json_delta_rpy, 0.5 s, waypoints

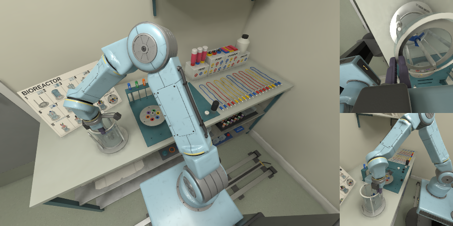R 432 282 184, -1 0 -100, 100 -4 -1, 5. Base. Camera 8 151 710, 56 -28 -78, -45 -89 0

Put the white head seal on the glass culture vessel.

{"arm": {"position": {"x": -2.0, "y": 0.2, "z": -6.7}, "rotation": {"roll": 0.0, "pitch": -0.1, "yaw": 0.1}, "grip": 0.00}, "base": {"forward": 0.0, "left": 0.5, "turn_left": 0.0}}
